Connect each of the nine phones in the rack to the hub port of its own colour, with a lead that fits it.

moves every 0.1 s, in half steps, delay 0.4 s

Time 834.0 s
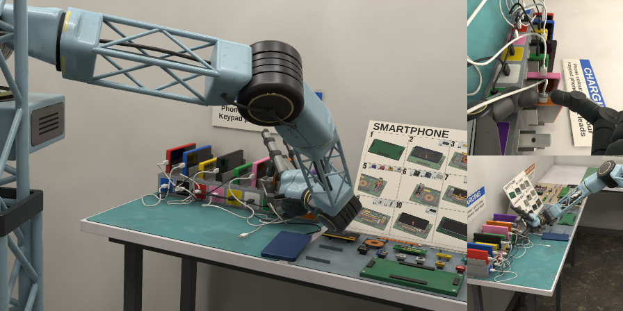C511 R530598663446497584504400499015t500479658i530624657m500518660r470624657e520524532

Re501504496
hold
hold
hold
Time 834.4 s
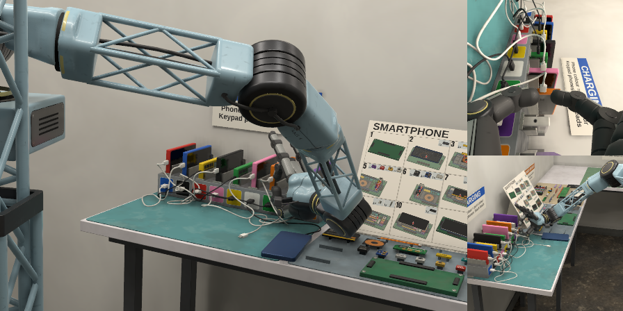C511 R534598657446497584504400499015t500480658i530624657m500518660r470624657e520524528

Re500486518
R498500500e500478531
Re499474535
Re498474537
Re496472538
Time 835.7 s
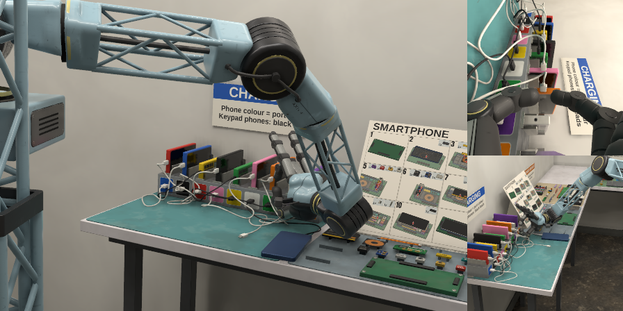C511 R534598657446497584504400499015t500480658i530624657m500518660r470624657e518512543

R502486453486522452500
R504488452485524446500
R502490453482522444500
R500490453480520445500e480396443
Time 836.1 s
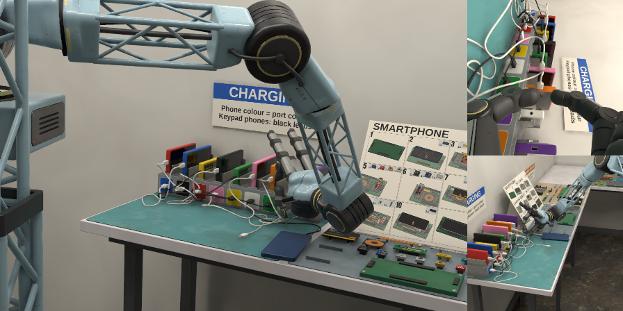C511 R535595649452506588491400501015t500480658i530624657m500518660r470625657e520497535

R501492457479516449500e480416445
R502494459478512454500
R503496465479510459500
R501496467478508466500
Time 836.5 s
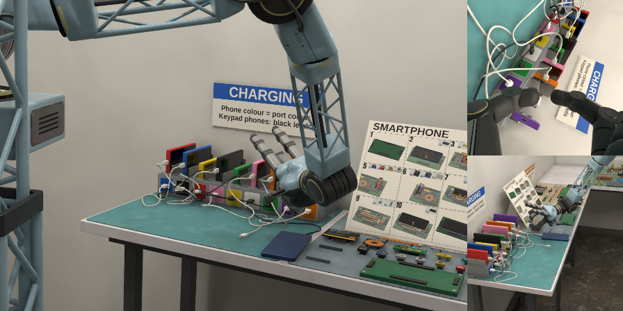C511 R536594639476531592454413518015t500480658i530624657m500518660r470625657e517473523

R501496467477506468500
R501498465473504467500
R500500463469502468500
R502500459459500470500
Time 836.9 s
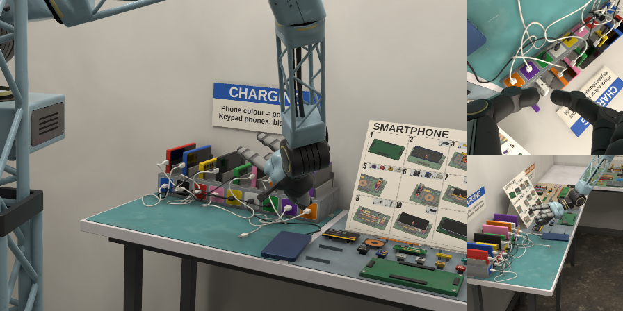C511 R536593631498549587431436535015t500480658i530624657m500518660r470625657e513460514

R505500454449496472500e434408592
R507500454444492479500e438424574
R507502454441490490500e453448551
R510502461442488498500
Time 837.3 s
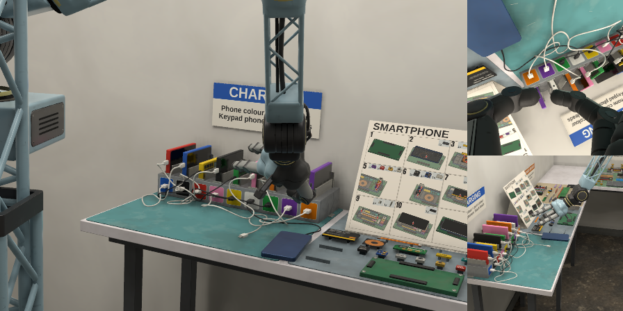C511 R537594622514565574420463547015t500480658i530624657m500518660r470625657e505444523

R510504471450488506500
R511506475457490509500e515520495
R512510477460492513500e512522520
R505512487461490517500e520534526
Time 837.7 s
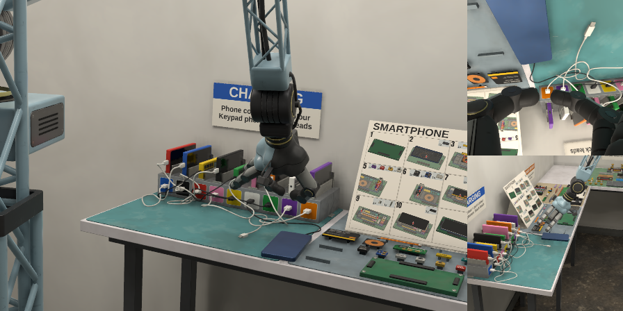C511 R538595611519588544414493550015t500480658i530624657m500518660r470625657e496433533

R506516489463490518500e526546525
R508522490474494514500
R505520497487498507500
R502510500
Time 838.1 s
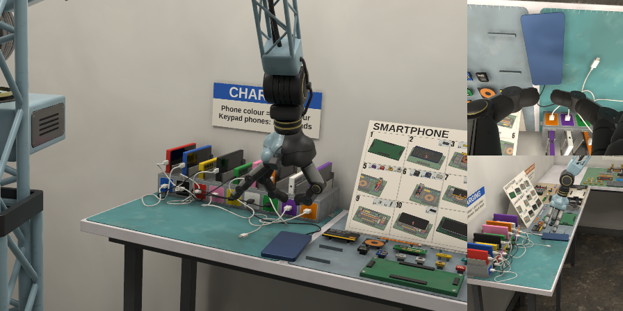C511 R539597604509598516410501544015t500480658i530624657m500518660r470625657e499438533

hold
hold
hold
hold
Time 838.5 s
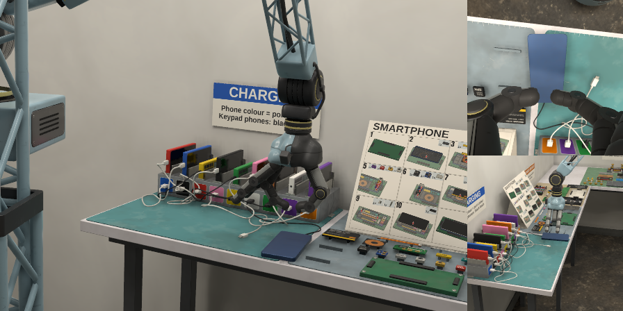C511 R540600602500600500408500540015t500480658i530624657m500518660r470625657e503445536

hold
Rt500496504i500498502m500505504r500497502
Rt500479515i500489509m500523515r500488509
Rt500452521i500477516m500549520r500477515
Rt500436514i500471518m500557514r500472517
Rt500449504i500476513m500549503r500477513
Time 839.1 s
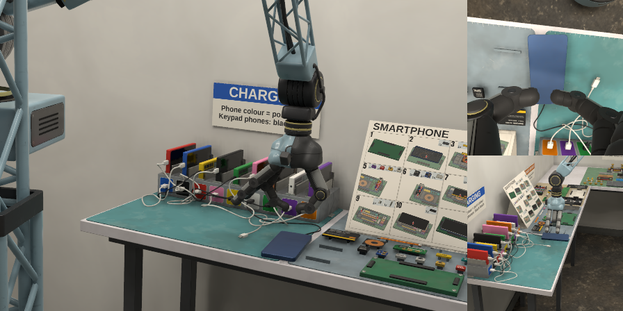C511 R540601602500600500408500540015t500480658i530624657m500518660r470624657e503445537

Rm500527497
Rt500486496m500513497
hold
Rt500497499m500501499r500499500
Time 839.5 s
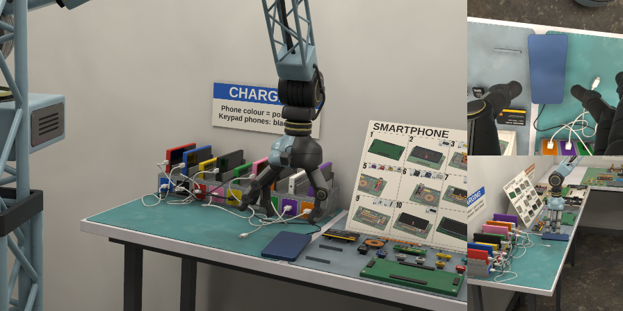C511 R540601602500600500408500540118t500429681i530600674m500571682r470600674e502445537

R500502500t500502499i500496500m500496500r500496500
R500506500t500507500i500492500m500492500r500493500
R498508500500498500500t500509500i500490500m500490500r500490500
R498510500t500510499i500490499m500490499r500490499
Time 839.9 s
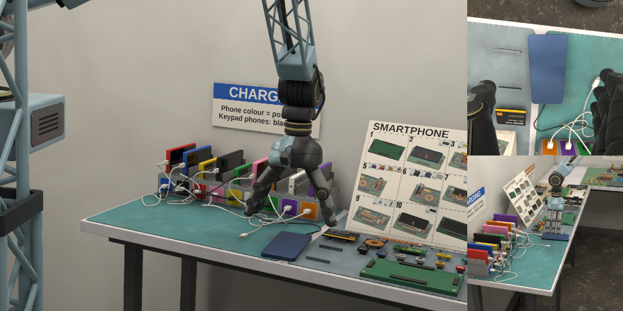C511 R540601602500600500408500540152t500409676i530591678m500590678r470591678e503444537

R498512500t500509499i500490499m500490499r500490499
R500514500500498500500t500507500i500490500m500490500r500490500
R500514500t500506500i500490500m500490500r500490500
R498514500t500506500i500489500m500489500r500489500
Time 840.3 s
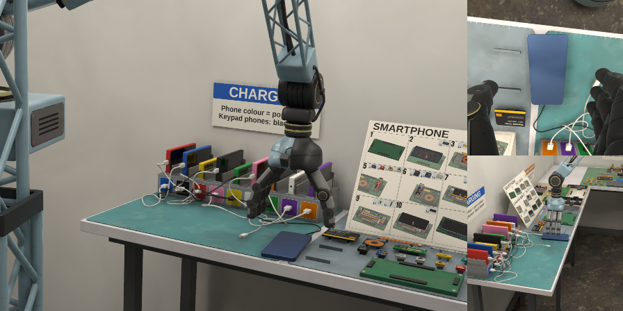C511 R540602602500600500408500539140t500416677i530581678m500580679r470581679e503446537

R498514500t500507499i500489500m500489500r500489500
R498512500500498500500t500508499i500495500m500495500r500495500
R498512500t500509499i500496500m500496500r500496500
R498512500t500509500
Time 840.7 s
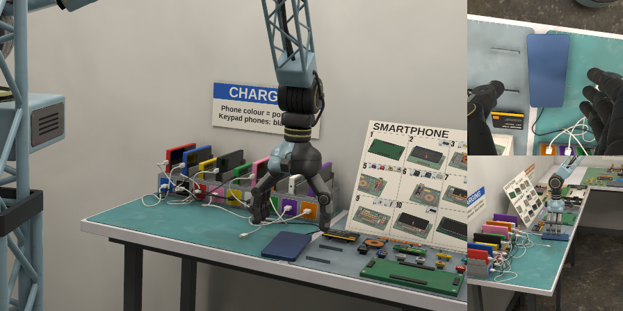C511 R540605603500600500408500538119t500425676i530568678m500567678r470568678e504448538

R498514500500498500500t500499500i500496500m500497500r500497500
R498514502t500498500i500499500m500499500r500499500
R498512502t500501500
R498512500500498500500i500499500r500499500
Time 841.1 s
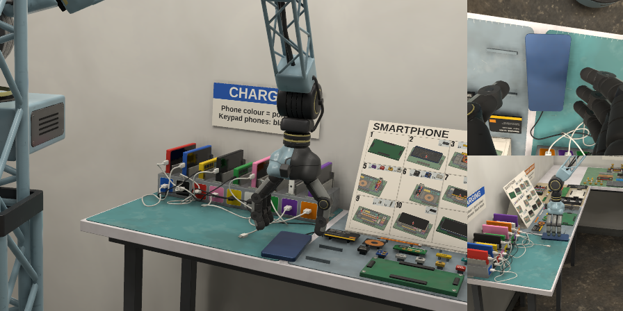C511 R540607603500600500407500538104t500433676i530561678m500560678r470561678e505449539

R498512500t500507500i500497500m500498500r500497500
R500512500t500504500i500500501m500501500r500499500
R500510500i500501500m500501500
R500508500m500501500r500501500
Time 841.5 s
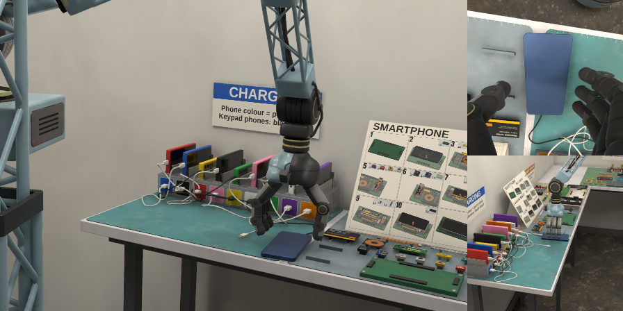C511 R539611603500600500407500537100t500435676i530558678m500558678r470559678e506452540

hold
hold
hold
R498502500
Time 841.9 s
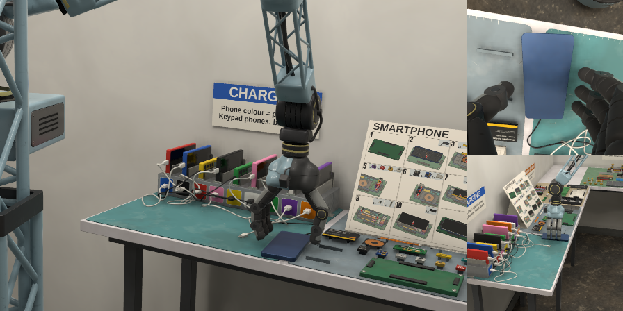C511 R539613603500600500407500536096t500439676i530558678m500558678r470557678e506453541

R498506500500498500500
R500510500
R500510500500500502500
R500510500
R500510498
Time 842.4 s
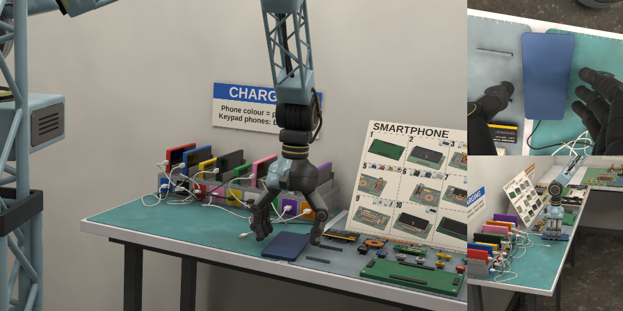C511 R539614603500600500407500536096t500439676i530559678m500558678r470558678e506454541

R498510500
R498508500500500502500
R500506500
R500506500
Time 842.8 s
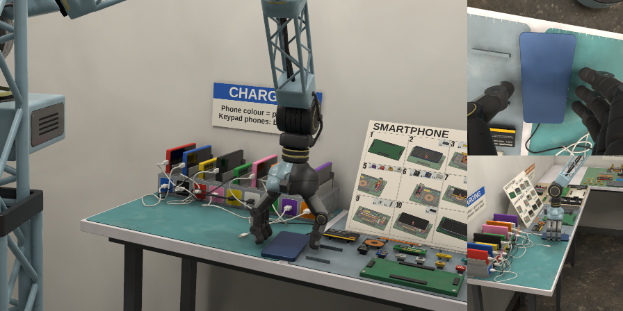C511 R539616603499600500406499535096t500439676i530559678m500558678r470558678e507456541

hold
R498506500
hold
Rr500501500
